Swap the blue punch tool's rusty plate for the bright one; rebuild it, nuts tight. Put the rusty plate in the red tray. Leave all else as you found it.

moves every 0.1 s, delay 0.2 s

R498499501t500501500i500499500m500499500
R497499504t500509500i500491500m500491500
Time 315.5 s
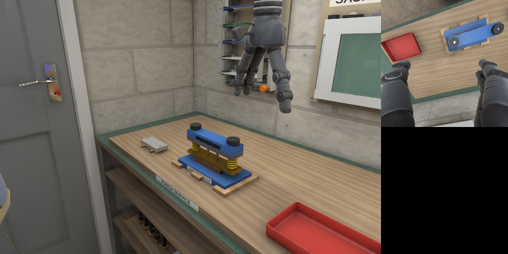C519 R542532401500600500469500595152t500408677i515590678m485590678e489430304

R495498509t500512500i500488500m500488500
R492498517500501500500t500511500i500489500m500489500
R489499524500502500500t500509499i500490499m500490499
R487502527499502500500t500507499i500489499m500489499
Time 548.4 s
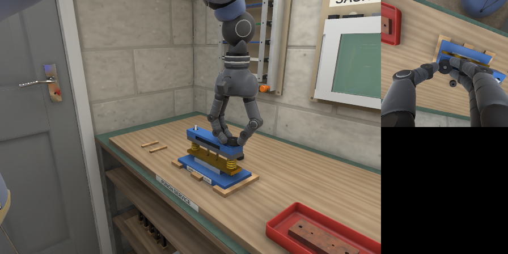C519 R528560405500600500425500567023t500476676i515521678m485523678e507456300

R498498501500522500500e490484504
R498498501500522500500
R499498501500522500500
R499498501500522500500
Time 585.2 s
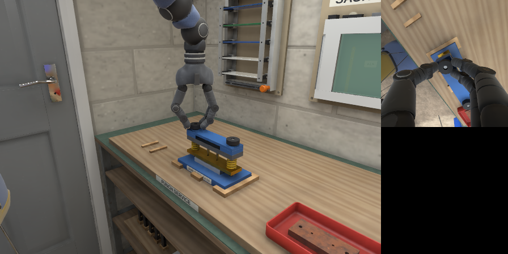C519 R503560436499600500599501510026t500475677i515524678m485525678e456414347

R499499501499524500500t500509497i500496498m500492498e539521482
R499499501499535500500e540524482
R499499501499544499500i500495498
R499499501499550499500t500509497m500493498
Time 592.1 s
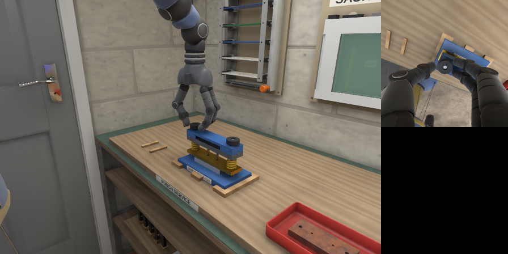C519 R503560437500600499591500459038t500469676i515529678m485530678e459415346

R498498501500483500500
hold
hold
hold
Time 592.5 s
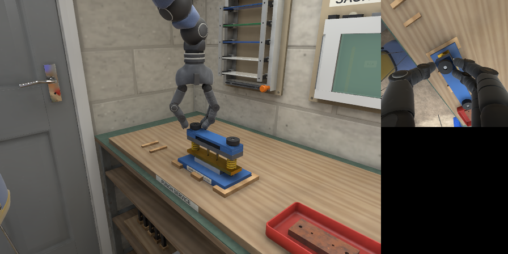C519 R503560437500600500599500512038t500469676i515529678m485530678e451412351

hold
Rt500504500i500496500m500495500e507503498
R498499500e510504496
R498499500500501500500t500504500i500496500m500495500e511504495
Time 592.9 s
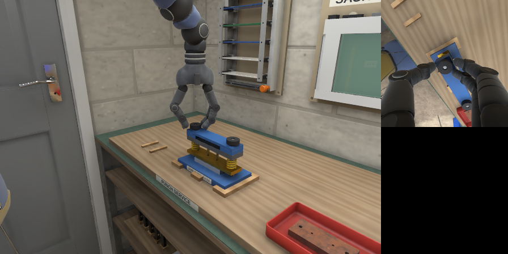C519 R503560437499600500599501512038t500469676i515529678m485529678e452413350

Rt500504500i500496500m500495500e511505495
R498498500500502500500t500504500i500496500m500495500e511505495
R499499500500503500500t500504500i500496500m500500499e513506495
R499499500500507500500t500499500i500500501m500498499e518508493
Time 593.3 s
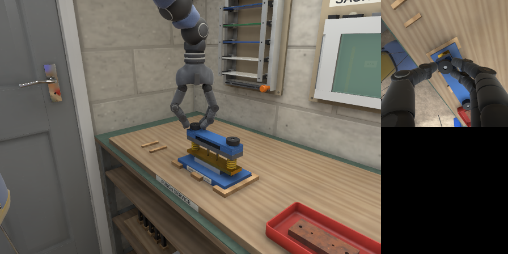C519 R503560437499600500599501511029t500473676i515525678m485525678e455414348

R498499501499513500500t500509497i500493498m500491497e525513489
R498499501499524499500t500517493i500487495m500484495e535520484
R499500501500534499500t500519493i500485494m500483495e539524483
R499499501500544500500t500520492i500483494m500482494
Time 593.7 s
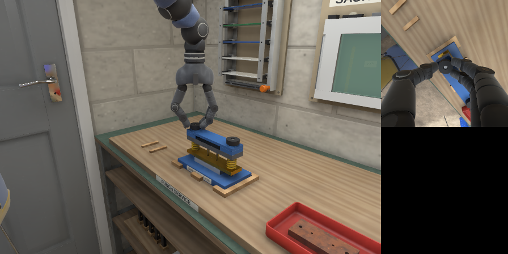C519 R503560437499600500600501500026t500475676i515524679m485524678e462416344

R499499501499550500500t500524490i500481493m500480493
R499499502499552500500t500525489i500480492m500479492
R499499501499553500500
R499499501500553499500
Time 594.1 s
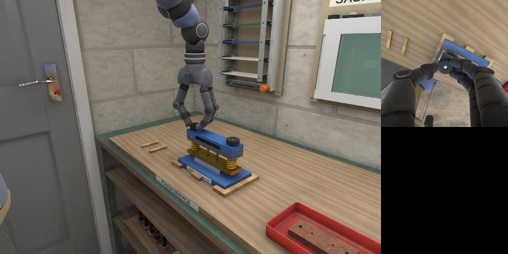C519 R503560437499600500582501443022t500477676i515522677m485522678e476425337

R499499501500552499500
R499499501499552500500e517518497
R499499501499553500500
R498499501499553500500
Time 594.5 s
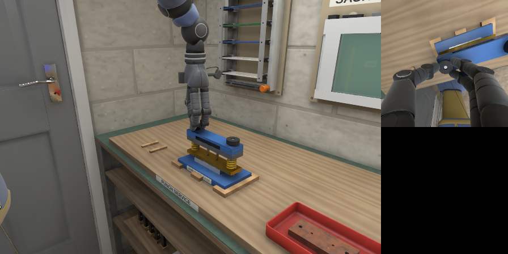C519 R504560437500600501518501402022t500477676i515522677m485522678e485433333

R498499501499553500500
R498499501499551500500e514517499
R498499501499547499500e507510500
R498498501500545499500e505508501
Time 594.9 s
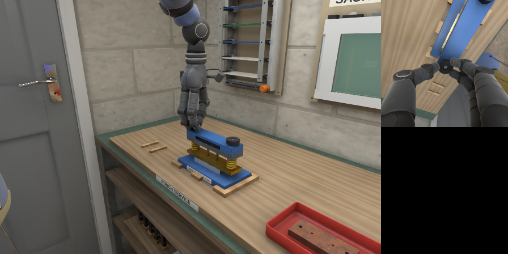C519 R504560437500600501444500417022t500477675i515522677m485522678e492440331

R498498501500547500500
R498499501500549500500e512515500
R498499501499550500500
R498498501499550500500
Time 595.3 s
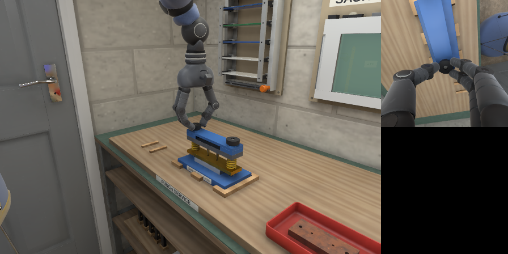C519 R504560436501600501404501473022t500477675i515522677m485522678e495445330

R498499501500550500500e510517500
R498499501500550500500
R498498501500545500500e505509501
R498499502500534500500e495493503
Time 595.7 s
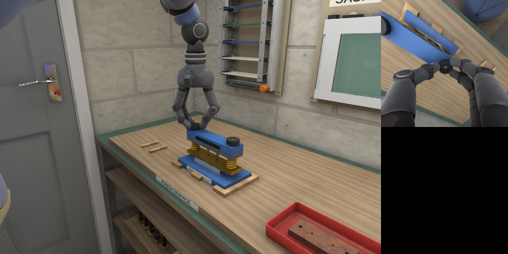C519 R504560436501600500415501553022t500477675i515522677m485522678e501453329

R498498502500524500500e487481504
R498498502500521500500e491487503
R499498502500521500500
R499498502500521500500e502503500
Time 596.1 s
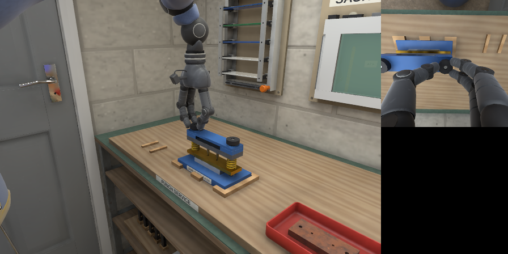C519 R504560436501600500446501584022t500477676i515521677m485522678e499449329

R498498502500521500500e496494501
R498498502500521500500e495493501
R498499502500521500500
R499498501500521500500
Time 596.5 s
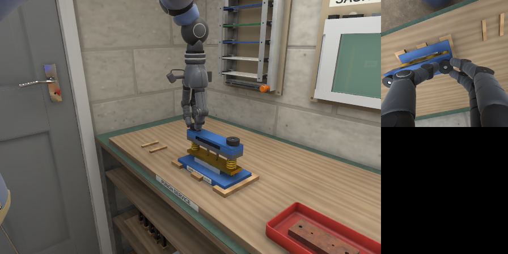C519 R504560436500600499478501597022t500477676i515521677m485522678e497446330

R499498501501521500500e505507499
R499499502501521500500
R499498502500519500500e499499501
R499498502500514500500
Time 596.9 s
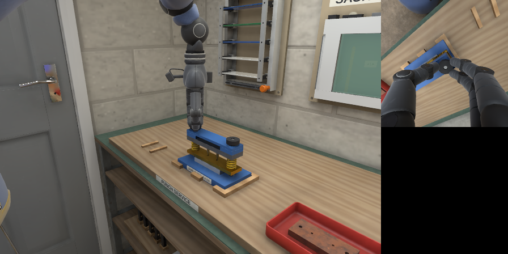C519 R503560436500600499504501600022t500477676i515521677m485522678e498448329

R499498502500509499500
R499498501500508500500
R499498501500508500500
R499498501501508500500
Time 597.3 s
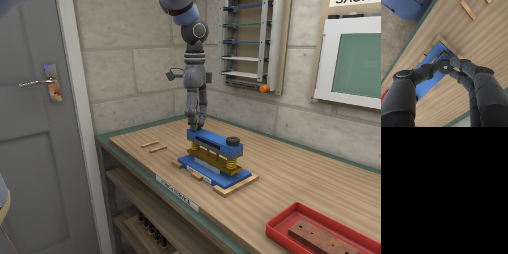C519 R503560436500600499524501597022t500477676i515521677m485522678e498448330

R499498501501508499500
R499499500500498500500
hold
hold
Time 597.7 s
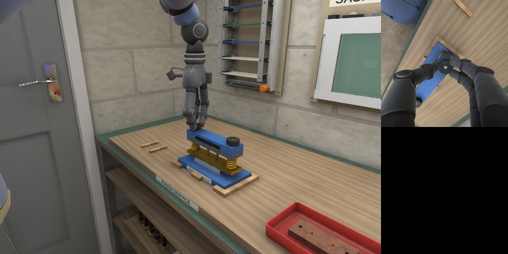C519 R503560436500600500534500594022t500477676i515521677m485522678e499449329

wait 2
Rt500515494i500488496m500487496
Rt500503499i500498499m500498499
Rt500499500i500501500m500501500
Rt500498500i500502500m500502500
Rt500497500i500503500m500503500
R499499501t500494500i500507500m500507500
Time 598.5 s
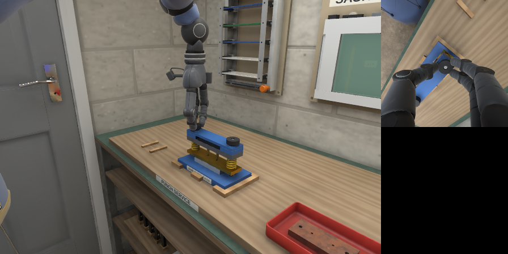C519 R503560436500600500530501596026t500475676i515524678m485524678e499449329

Rt500491501i500509500m500509500
Rt500494501i500508500m500506500
Ri500504500
Ri500501500
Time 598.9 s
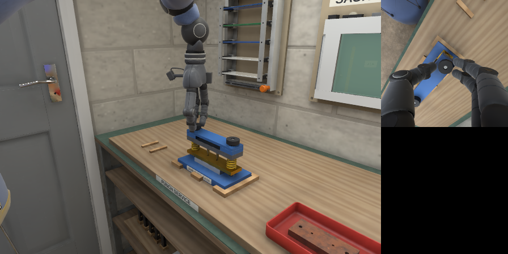C519 R503560436500600500530501595042t500467676i515532678m485532678e499449329

Ri500499500
R498497501
R498490501500498500500e491487502
R499483500500497499500e483476502
R500479498500494499500e484477499
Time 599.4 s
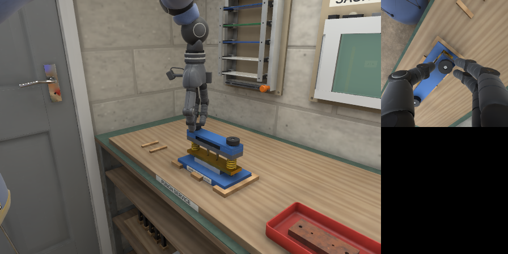C519 R503560436499600500530501596043t500467677i515532678m485532678e499449329

R502481496500490500500e490485496
R508487490500485500500e495490491
R513494484500481500500e498493486
R518497477500475500500e501495480
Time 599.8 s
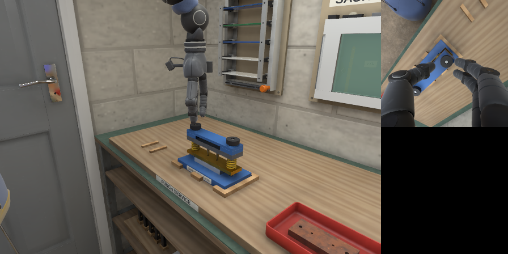C519 R504552434500600500518500598043t500467677i515532678m485532678e492439328

R523498471500469500500e504498475
R525499468500464500500e503497474
R526499468500462500500e498493476
R525498469500463500500e496491478
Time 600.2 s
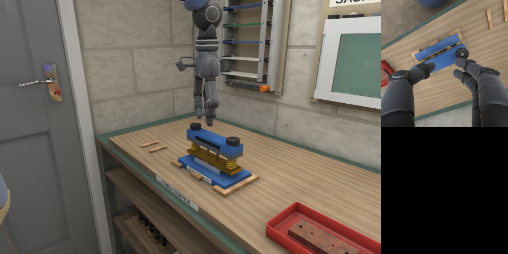C519 R513551424500600500478500598043t500467677i515532678m485532678e492437320

R524499470500466500500e496492480
R520500475500472500500e497494484
R514502481500478499500
R508509489500484499500
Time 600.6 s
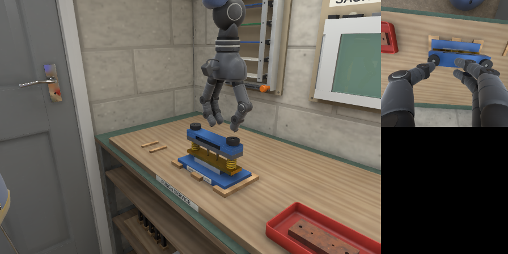C519 R524551410500600500433500574043t500467677i515532678m485532678e490433309

R504515494499489500500
R501518499499494500500
R499516501500497500500
R498509500
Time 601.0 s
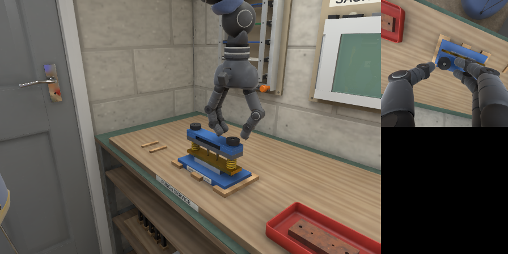C519 R528557406500600500418500557043t500467677i515532678m485532678e491434306

hold
R498499500500500499500
hold
R499499501
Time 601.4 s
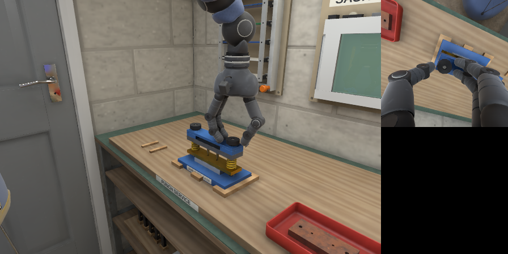C519 R528560405500600500417500556043t500467677i515532678m485532678e493435306

Rt500504500i500496500m500496500
Rt500505500m500495500
R500499501t500505500i500495500m500495500
Rt500505500i500496500m500495500
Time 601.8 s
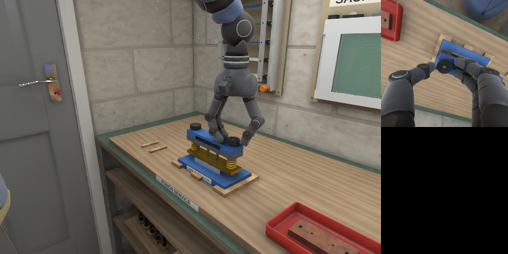C519 R528560405500600500417500556037t500470677i515530678m485530678e493435306

R499499501500501500500t500505500i500496500m500495500
Rt500501500i500496500m500495500
Ri500496500m500495500
R499499501500501500500t500499499i500496500m500495500
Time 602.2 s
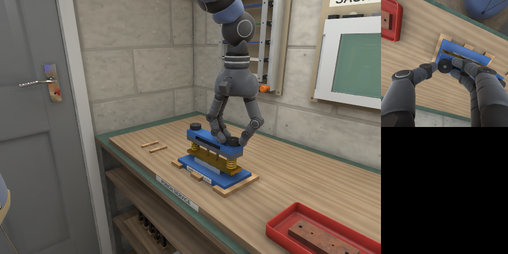C519 R528560406500600500418500557030t500473677i515526678m485525678e493435306

R499499501500503500500i500496500m500500499
R499499500500506500500t500506498i500497499m500496498e501502501
R499499500500510500500t500517495i500490497m500489496
R499498500500514500500t500522493i500486495m500484495
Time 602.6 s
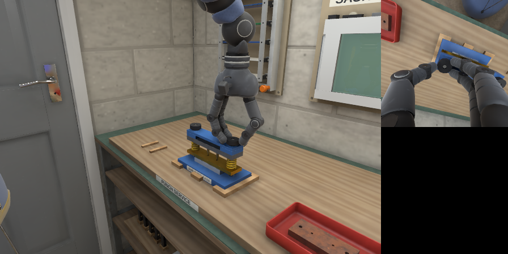C519 R528560406500600500419500559029t500471677i515522678m485523678e493436306

R499498500500518500500t500520493
R498498501500519500500t500520492i500485494m500484494
R498498501499520499500t500522491i500483493m500482493
R499498501499520499500t500524490i500482493m500480493e504505501
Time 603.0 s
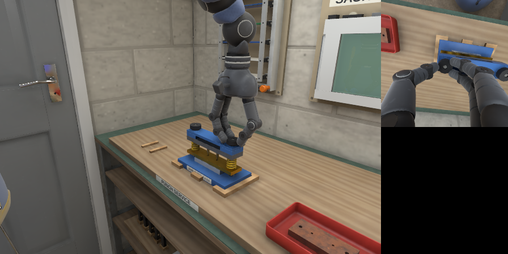C519 R528560405500600501437499577022t500476676i515520677m485521677e495438305

R499498501500520500500t500525489i500482493m500479492
R499498501500516500500
R499498501500511500500m500479492
R499499501500500500500
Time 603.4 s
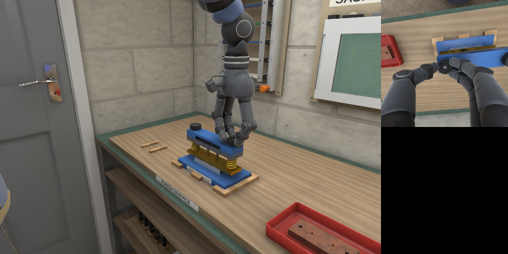C519 R528560405500600500458500591022t500476676i515520677m485521677e496440304

hold
hold
hold
hold
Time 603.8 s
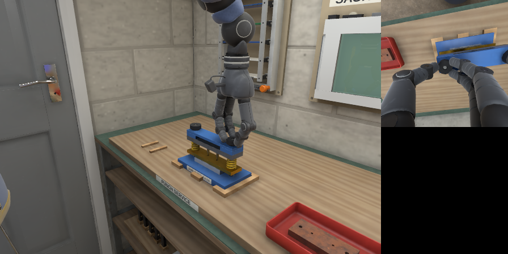C519 R528560405500600500458500591022t500476676i515520677m485521677e496440304

Rt500523491i500484494m500481493
R499499501500500500500t500511496i500493497m500491497
Rt500499500i500501500m500501500
Rt500498500i500502500m500502500
Rt500497500i500503500m500503500
Rt500497500i500504500m500504500
Rt500490500i500512500m500511500
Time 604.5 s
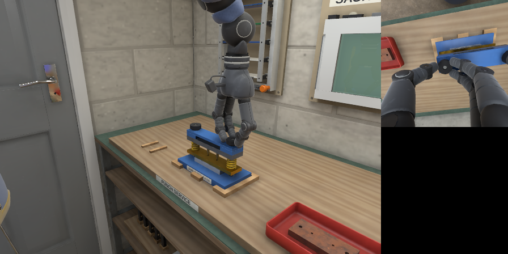C519 R528560405500600500457500590025t500474676i515521677m485522678e497440304

Rt500482500i500523500m500519500
Rt500483500i500521500m500519500
R498498500i500514500
R498497500i500505500
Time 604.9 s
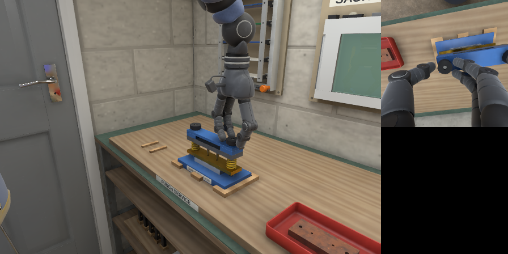C519 R528560405500600500458500591045t500464676i515532677m485532678e497440304

R499494500i500501501
R499486501
R499476501
R499464501e487483500
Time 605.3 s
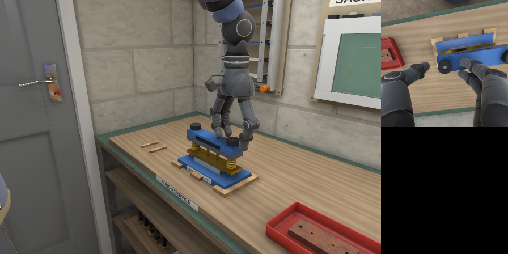C519 R528560405500600500458500591069t500454676i515546678m485545678e496440304

R499456501e483479501
R498454501e482480501
R499456501e484482502
R500464500e487486503
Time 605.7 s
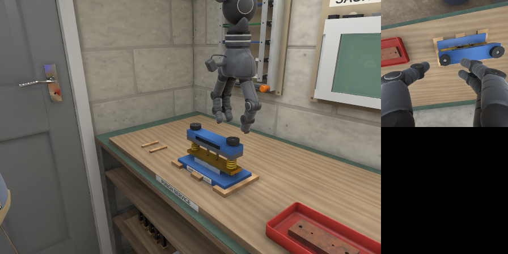C519 R528546405500600500458500591069t500454676i515546678m485545678e491433303

R499475501
R499488501
hold
R499499501
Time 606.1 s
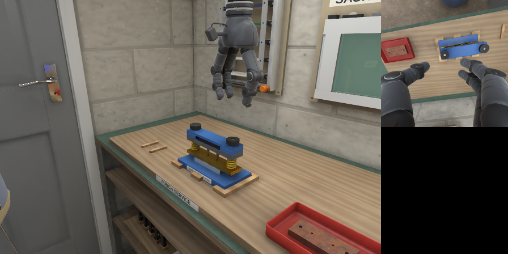C519 R528531405500600501458500591069t500454676i515546678m485545678e485426303

hold
hold
hold
hold
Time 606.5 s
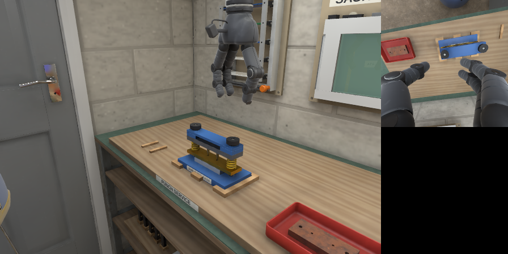C519 R528530405500600500458500591069t500454676i515546678m485545678e484426303

hold
hold
hold
hold
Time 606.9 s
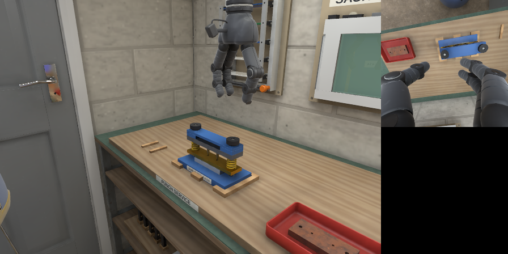C519 R528530405500600500458500591069t500454676i515546678m485545678e484426303

hold
hold
hold
hold
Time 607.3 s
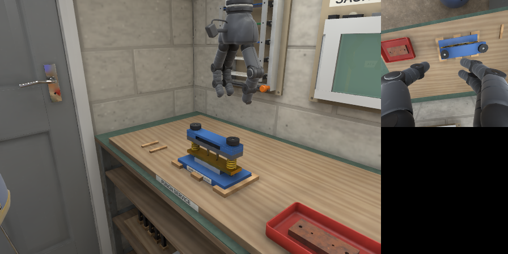C519 R528530405500600500458500591069t500454676i515546678m485545678e484426303

done
